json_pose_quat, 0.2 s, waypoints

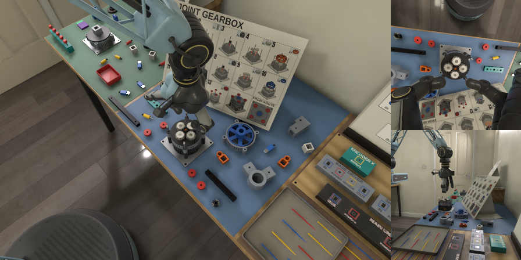R 637 -263 144, 1 7 -100, 14 99 7, 41, tips 0 -33 158, 30 125 157, 0 31 161, -30 124 157. Camera 331 -525 746, 41 31 -86, 58 -82 -2
{"arm": {"position": [0.637, -0.263, 0.144], "rotation": [0.002, 0.073, 0.997, 0.034], "gripper": 0.041, "thumb": [0.000, -0.033, 0.158], "index": [0.030, 0.125, 0.157], "middle": [0.000, 0.031, 0.161], "ring": [-0.030, 0.124, 0.157]}}

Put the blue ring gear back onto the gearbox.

{"arm": {"position": [0.671, -0.301, 0.168], "rotation": [0.001, 0.052, 0.998, 0.024], "gripper": 0.045, "thumb": [0.000, -0.035, 0.158], "middle": [0.000, 0.033, 0.160], "ring": [-0.030, 0.125, 0.158]}}
